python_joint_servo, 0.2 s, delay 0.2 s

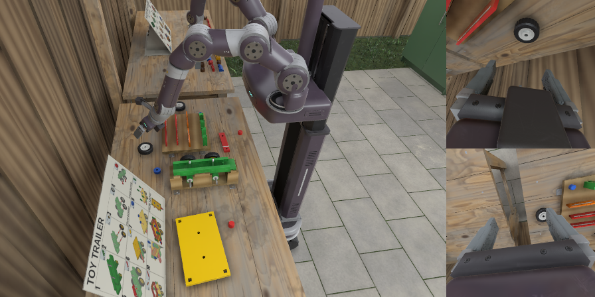R joints 41 41 -3 126 0 17 -42, 318 -414 981, 0 0 -100, 0 100 0, 94. L joints -12 54 26 79 -61 -23 -149, 570 1 900, 43 -44 -79, 71 70 0, 94. Torso joints 807. Base. Camera 418 981 1693, -13 -71 -69, -99 15 3
right.servo_j([0.718, 0.710, -0.055, 2.193, 0.005, 0.296, -0.725])
right.gripper.move(0.094)
left.servo_j([-0.209, 0.943, 0.449, 1.381, -1.060, -0.403, -2.597])
left.gripper.move(0.094)
torso.move(0.807)
base.move(0.000, 0.000, 0.000)

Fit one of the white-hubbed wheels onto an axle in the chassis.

right.servo_j([0.717, 0.710, -0.055, 2.193, 0.004, 0.296, -0.724])
left.servo_j([-0.201, 0.955, 0.468, 1.365, -1.039, -0.414, -2.627])
